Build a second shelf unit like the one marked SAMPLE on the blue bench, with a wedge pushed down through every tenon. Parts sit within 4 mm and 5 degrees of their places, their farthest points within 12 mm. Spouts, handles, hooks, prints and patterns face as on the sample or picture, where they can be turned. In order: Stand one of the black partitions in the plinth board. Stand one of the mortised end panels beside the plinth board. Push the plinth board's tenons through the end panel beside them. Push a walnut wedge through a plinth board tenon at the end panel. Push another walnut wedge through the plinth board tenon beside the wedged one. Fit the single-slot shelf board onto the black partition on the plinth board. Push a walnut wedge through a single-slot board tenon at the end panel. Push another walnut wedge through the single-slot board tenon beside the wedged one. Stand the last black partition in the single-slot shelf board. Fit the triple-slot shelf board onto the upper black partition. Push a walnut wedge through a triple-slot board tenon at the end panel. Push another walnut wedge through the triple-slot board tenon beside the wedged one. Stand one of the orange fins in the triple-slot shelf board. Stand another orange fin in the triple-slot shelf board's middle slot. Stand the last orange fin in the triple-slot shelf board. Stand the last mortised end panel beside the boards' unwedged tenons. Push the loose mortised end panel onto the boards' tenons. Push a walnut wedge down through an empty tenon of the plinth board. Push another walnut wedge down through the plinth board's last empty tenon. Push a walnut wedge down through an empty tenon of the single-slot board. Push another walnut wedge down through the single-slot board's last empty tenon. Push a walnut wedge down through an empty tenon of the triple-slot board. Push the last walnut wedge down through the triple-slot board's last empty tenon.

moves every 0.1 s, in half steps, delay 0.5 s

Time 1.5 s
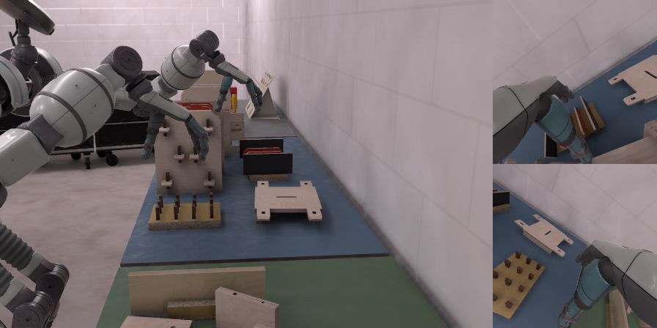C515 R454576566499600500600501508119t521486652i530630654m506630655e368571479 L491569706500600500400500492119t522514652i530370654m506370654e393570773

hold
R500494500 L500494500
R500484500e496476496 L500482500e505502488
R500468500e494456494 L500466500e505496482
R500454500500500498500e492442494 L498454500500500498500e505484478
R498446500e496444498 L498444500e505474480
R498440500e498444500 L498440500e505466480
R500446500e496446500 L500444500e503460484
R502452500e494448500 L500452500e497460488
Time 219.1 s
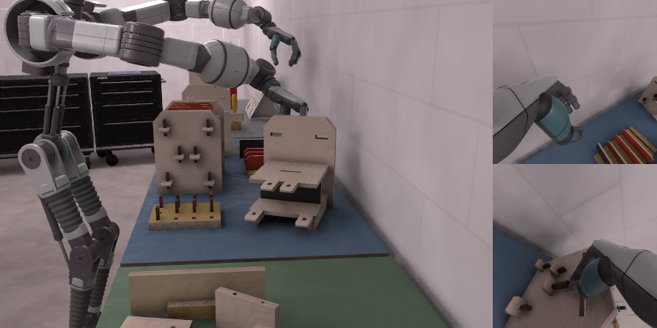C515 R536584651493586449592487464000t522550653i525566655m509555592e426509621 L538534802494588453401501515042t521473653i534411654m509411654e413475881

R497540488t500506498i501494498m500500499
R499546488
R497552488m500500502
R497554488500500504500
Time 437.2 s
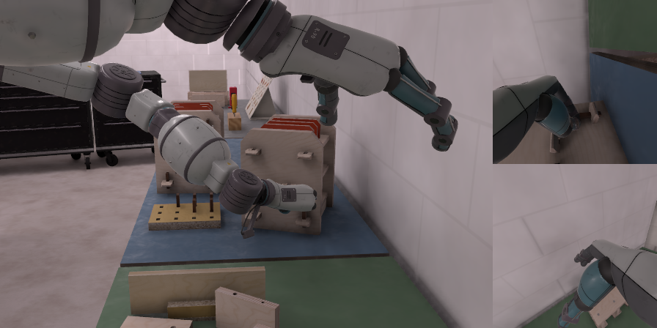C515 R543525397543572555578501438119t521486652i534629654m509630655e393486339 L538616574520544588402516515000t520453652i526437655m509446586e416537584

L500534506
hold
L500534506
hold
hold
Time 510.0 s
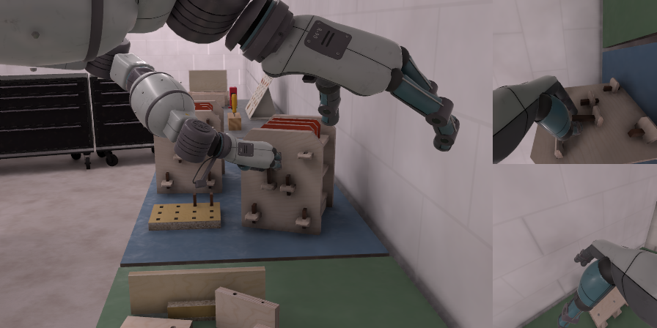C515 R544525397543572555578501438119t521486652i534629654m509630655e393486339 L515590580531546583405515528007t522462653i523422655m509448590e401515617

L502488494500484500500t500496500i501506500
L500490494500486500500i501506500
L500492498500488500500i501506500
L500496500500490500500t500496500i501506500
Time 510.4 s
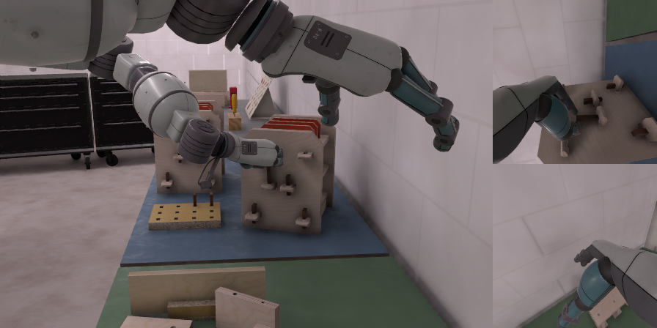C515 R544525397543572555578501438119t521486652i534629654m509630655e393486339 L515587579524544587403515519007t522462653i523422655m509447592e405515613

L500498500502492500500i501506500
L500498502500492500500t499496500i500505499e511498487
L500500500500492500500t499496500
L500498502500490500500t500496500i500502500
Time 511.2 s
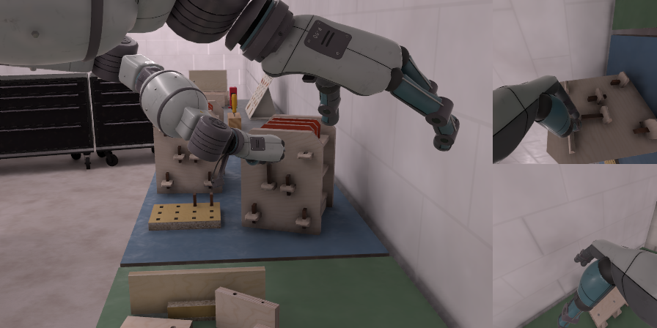C515 R544525397543572555578501437119t521486652i534629654m509630655e393486339 L515584578508544589401515502000t522455653i525434655m509446593e410517606

L498500504m500500496
Lm500500496
Lt500496499m500500496
hold
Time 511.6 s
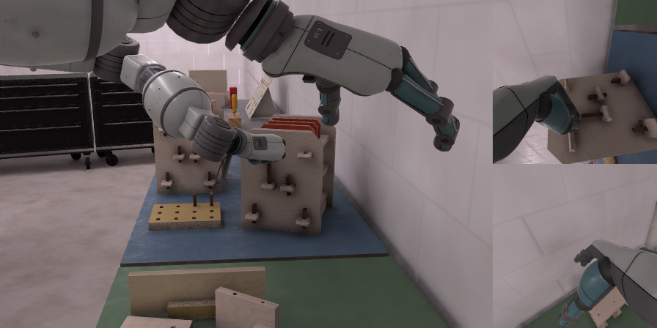C515 R544525397543572555578501437119t521486652i534629654m509630655e393486339 L514584579502544590401515495000t521452654i525434655m509446593e411517603

hold
L500506504m500500499
L502512508
L501516512t500497499
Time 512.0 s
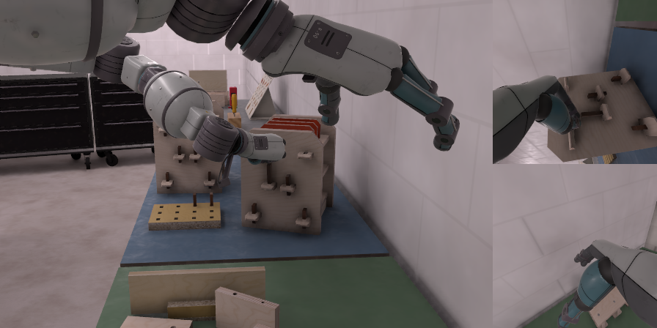C515 R544525397543572555578501438119t521486652i534629654m509630655e393486339 L514584579501544590401515493000t521452653i525435655m509446589e411517603

L499516512500502500500
L497522512500504502500i501503499
L497522510500506502500
L498528508500508502500
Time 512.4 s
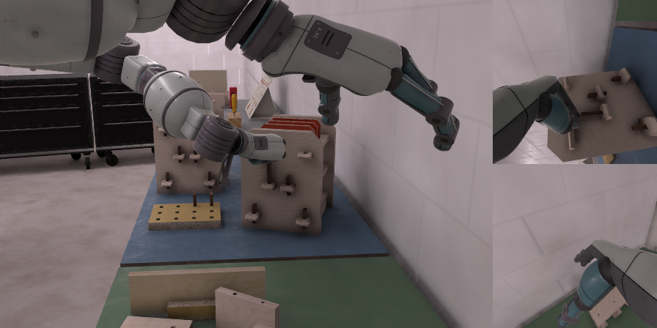C515 R544525397543572555578501438119t521486652i534629654m509630655e393486339 L514585580501544590401515493000t521452653i525435655m509446586e411518603

L498532508500508502500
L498536508498508502500t501497499i501506498e493504512
L500540508498508504500t501495498i502509497
L500542508498510504500t502489496i503516495m500499499
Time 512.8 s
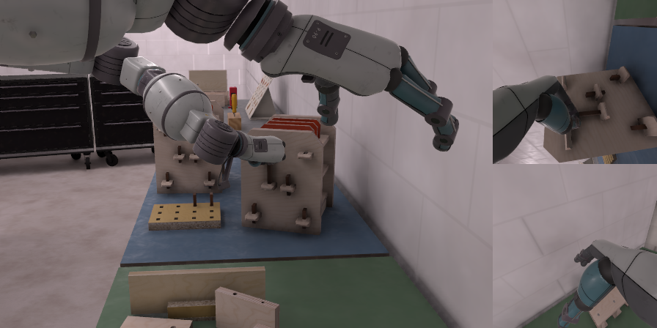C515 R543525397543572555578501438119t521486652i534629654m509630655e393486339 L514586581502544590401515494000t521451653i525434655m509446586e411518604

L499542510498510504500t501489497m500500496
L497540510498510504500t500497500i501509498
L497540510498508506500t500499500i501505498m500500496
L497542510498508506500t500500499i501503499m500499501
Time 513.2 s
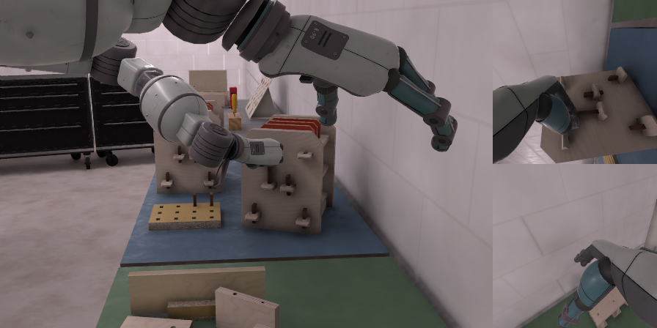C515 R543525397543572555578501437119t521486652i534629654m509630655e393486339 L514588582507543590401516500000t521450653i524432656m509446586e409519606

L500542508498508506500t500499499i501503499m500500504
L500538508i501502500m500500507
Li501503499
Lt501496499i501505498m500500502
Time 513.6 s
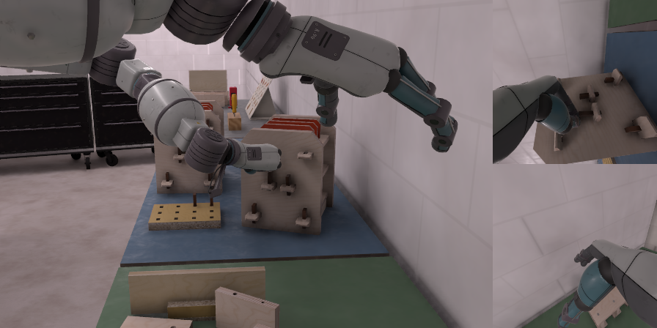C515 R543525397543572555578501438119t521486652i534629654m509630655e393486339 L514591582513543589402517506000t521449653i525434655m509446583e408520608

Lt501491497i502512496m500500499
Lt502486496i504519494m500500497
Lt501488496i503518494m500500496
Lt501497499i502509497m500500496
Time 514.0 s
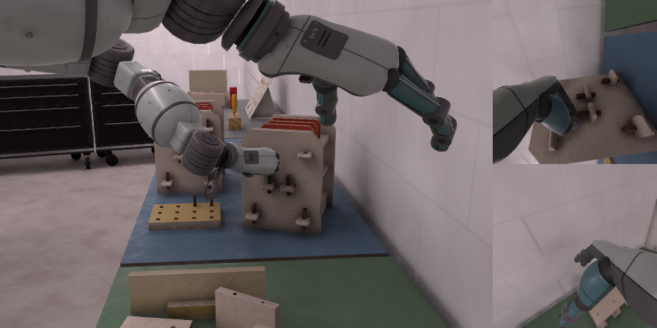C515 R543525397543572555578501438119t521486652i534629654m509630655e393486339 L514593582517543589402517510000t521451653i525434655m509446586e407520610

L500528508t500501500i501504499m500500496
L495526510t500502500i501501500m499500500
L493526510t500500499i501502500m500500504
L493524512t501498499i502505498
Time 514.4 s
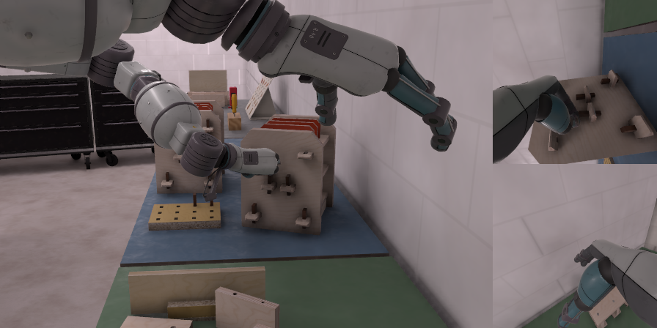C515 R543525397543572555578501438119t521486652i534629654m509630655e393486339 L514593582517542589402517511000t521447652i524432656m509446587e407520610

L495522512498500504500t501492498i502513496m500500502
Lt502487496i504520493m500500498
Lt502486495i504522492m500500496
Lt501495498i503515495
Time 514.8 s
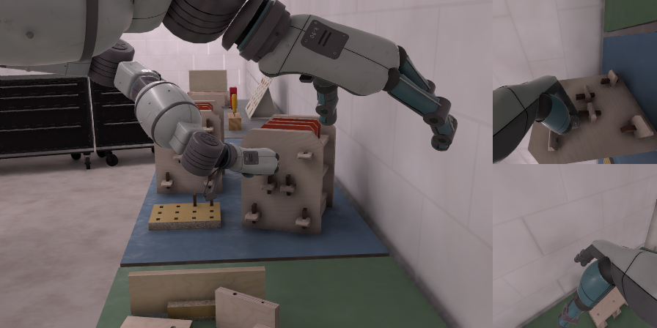C515 R543525397543572555578501438119t521486652i534629654m509630655e393486339 L513593582517543589402517511000t521450653i524432656m509445582e406520610

Lt500503501i502507498m500500496
L495524510m500499498
L493524512i502507498m500499500
L493524512m500500503
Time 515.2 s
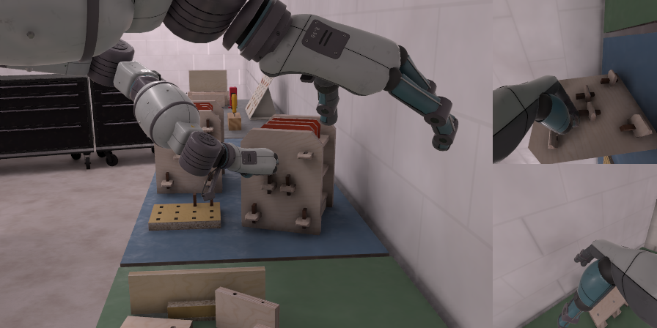C515 R543525397543572555578501437119t521486652i534629654m509630655e393486339 L513593582518543588402517511000t521445651i524431656m509446585e406520611

L493522512t501494498i503514496m500501503
L493522512t501488496i504522493m500500501
Lt501487495i504524492m500500498
Lt501493497i504521493m500500496
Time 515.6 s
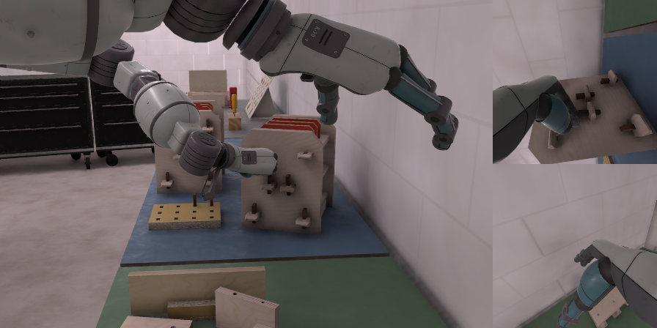C515 R543525397543572555578501438119t521486652i534629654m509630655e393486339 L513593582518543588402517511000t521448652i524430656m509445581e406520611

Lt500501500i502512496m500500496
Lt500504501i502509498m500499497
Lt500504501m500500501
L500514506m500500504
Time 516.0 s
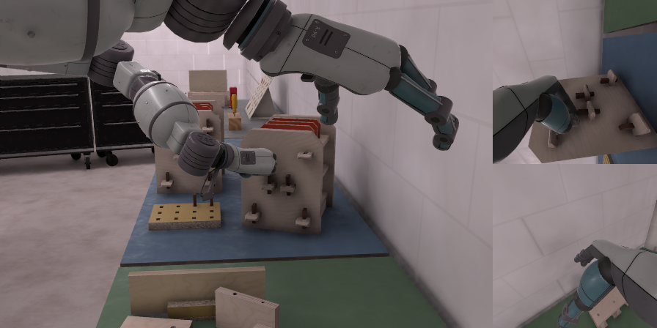C515 R543525397543572555578501437119t521486652i534629654m509630655e393486339 L512594582518543588402517512000t522444651i524428657m509445584e405520612

L508498498t501495499i503516496m500501505e506490492
L509486488500504504500t501496499i503514496m500500504e506482496
L503478476500512504500t500504500i500502498m500500505
L477480471498514502500t500512501i498488501m500500507
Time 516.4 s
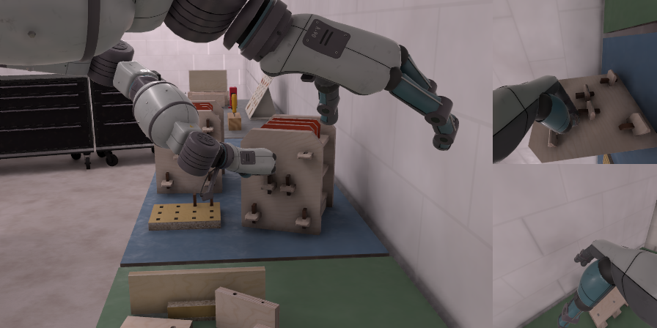C515 R543525397543572555578501438119t521486652i534629654m509630655e393486339 L512594582518543588402517512000t521446651i524428657m509445579e405520612

L445484475494510502500t500514501i498485501m500500507
L415496488492504502500i499491500m500500505e462490546
L398504499490498501500t500505500e456494548
L393508511488494501500t500501500e451500552
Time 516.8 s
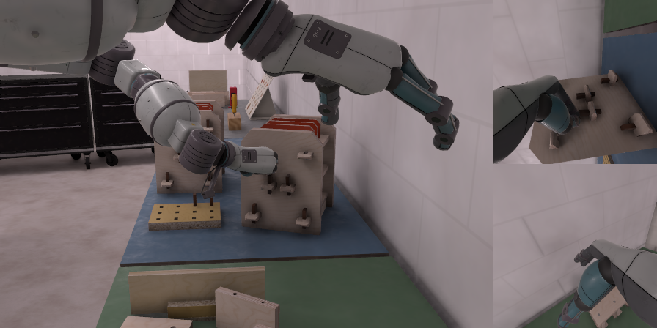C515 R544525398543572555578501438119t521486652i534629654m509630655e393486339 L513592582518544588402516512000t522448652i525433656m509445584e406518611

L393510521484490501500e445504553
L400516537482488503500e437506557
L415514558482486501500e427500560
L434520581480486501500e421496560
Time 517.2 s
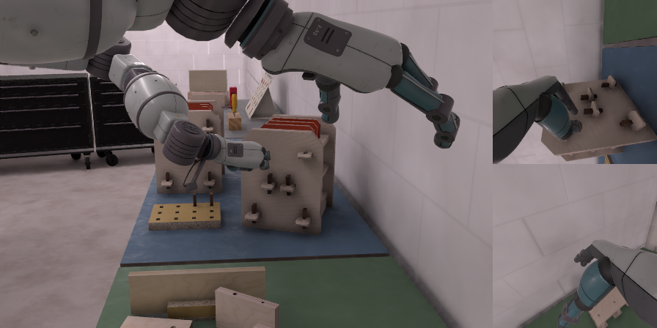C515 R544524397543572555578501438119t521486652i534629654m509630655e393486339 L504589577524546585403515519007t521461653i524421656m509446592e401516618

L457532598478486503500e419498558
L471538605478486503500t500499500e421498552
L473544601480486503500e426500544
L463552588480488501500e428504538
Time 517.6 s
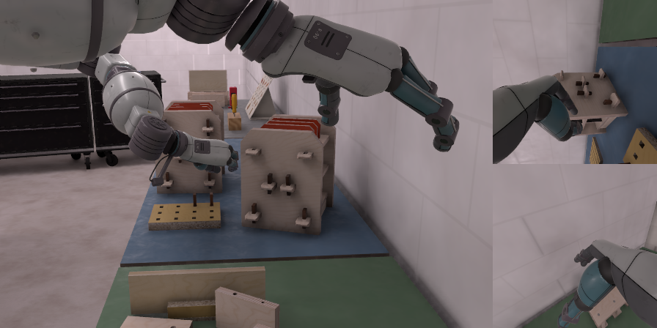C515 R544525397543572555578501438119t521486652i534629654m509630655e393486339 L483590580520555581402517513008t522462653i524422655m509445593e390516629

L456560578480488501500e432506533
L453562566484490501500e441508527
L457556552488492501500e453508520
L468548532490494499500e469508510
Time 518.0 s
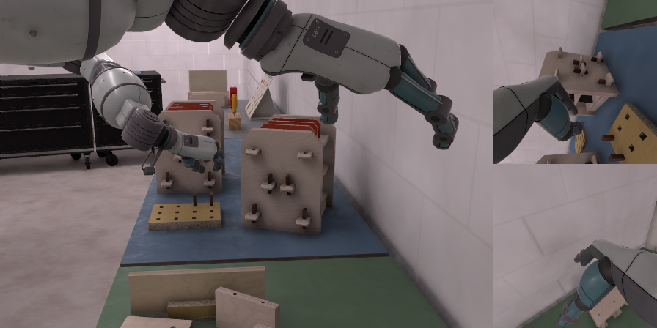C515 R544525397543572555578501438119t521486652i534629654m509630655e393486339 L473595598512567574401517501008t522462653i524422655m509445593e374515641

L483536515
L494524504
L496516500500500502500
hold
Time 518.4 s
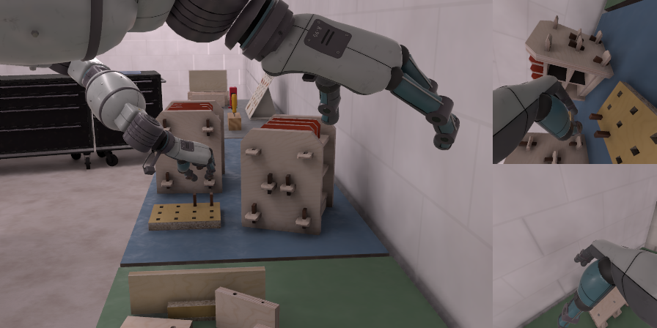C515 R544525397543572555578501438119t521486652i534629654m509630655e393486339 L464607614506576565402515491007t522461653i524422655m509445593e360516648

hold
hold
hold
hold
